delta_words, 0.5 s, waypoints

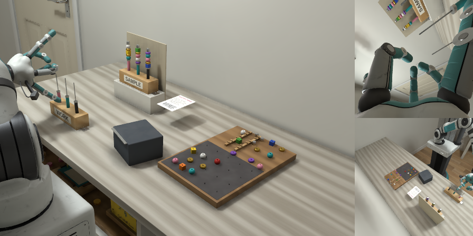R -395 426 1189, 66 5 75, -75 1 66, 19, tips 0 -18 133, 112 -36 129, 10 14 132, -10 14 133, -112 -37 129. Base. Camera 622, 2 46 89, 100 -3 0

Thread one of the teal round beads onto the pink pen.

R right 51 up 32 near 180 tipnear 19 cw 9 tipleft 16 open 3t500499500i500500500m501501500r499501500l500500500 B500500500
